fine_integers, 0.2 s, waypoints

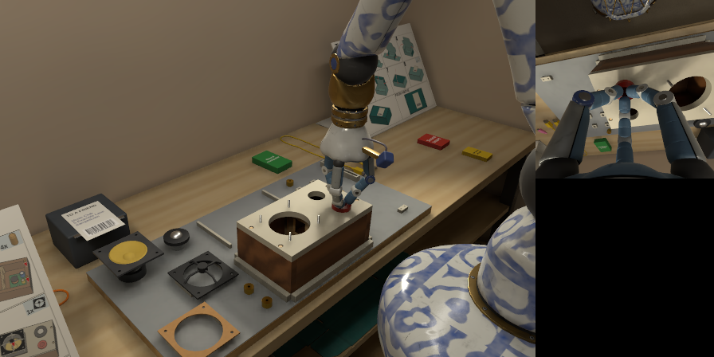R 408 -55 135, -1 0 -100, 64 77 -1, 7, tips 0 -11 146, 10 5 145, -10 6 145. Base. Camera -30 545 584, 64 -60 -49, -68 -73 0
40844,-5453,13476,-10714,-29485,83,679,0,-1138,14560,992,549,14546,-991,578,14540,0,0,0

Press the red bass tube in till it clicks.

40838,-5444,12659,-10705,-29471,68,1073,0,-1292,14652,1134,604,14605,-1127,655,14611,-4,10,2
